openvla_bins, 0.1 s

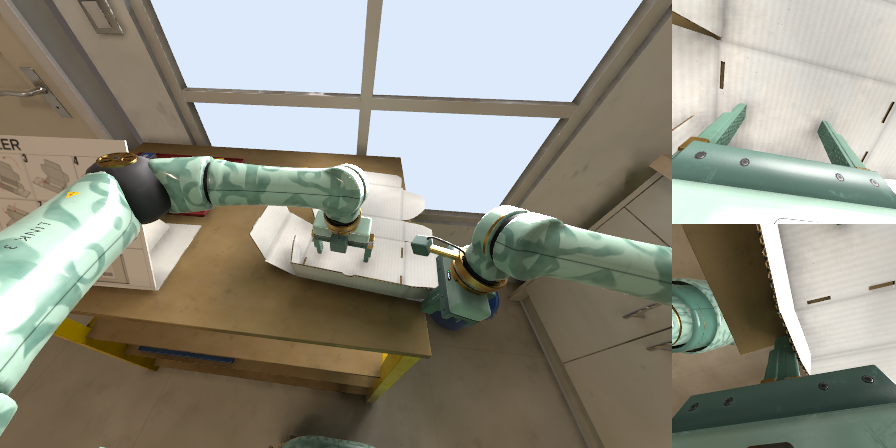R 176 155 430, -21 64 74, 22 -70 68, 0. L 16 67 537, 3 59 81, 97 17 -16, 101. Base. Camera 1251, 0 -69 -72

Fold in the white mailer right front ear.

127 120 136 128 128 128 0 128 128 128 128 128 128 239 128 128 128
